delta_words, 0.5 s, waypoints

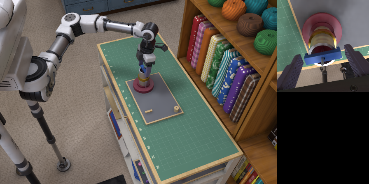R 34 957 974, -9 100 -2, 36 1 -93, 75. Camera 1093, 0 76 65, 100 -1 0

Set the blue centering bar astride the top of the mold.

R left 5 up 46 near 3 tipaway 2 tipright 4
